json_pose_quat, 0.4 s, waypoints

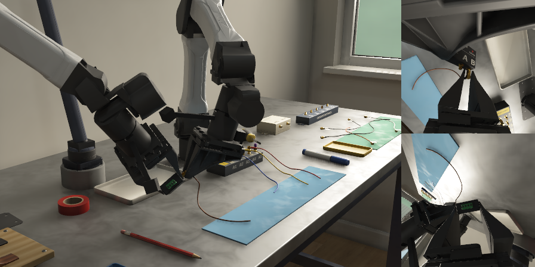R 276 14 70, -5 68 -73, -43 -68 -60, 44. L 259 81 70, -22 -22 -95, -87 48 9, 14. Camera 920 -605 417, -65 71 -27, 74 67 0
{"right": {"position": [0.276, 0.014, 0.070], "rotation": [0.350, -0.910, 0.199, 0.103], "gripper": 0.044}, "left": {"position": [0.259, 0.081, 0.070], "rotation": [0.150, 0.507, -0.848, 0.038], "gripper": 0.014}}

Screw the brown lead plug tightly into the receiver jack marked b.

{"right": {"gripper": 0.034}, "left": {"position": [0.259, 0.081, 0.069], "rotation": [0.147, 0.498, -0.853, 0.042], "gripper": 0.009}}
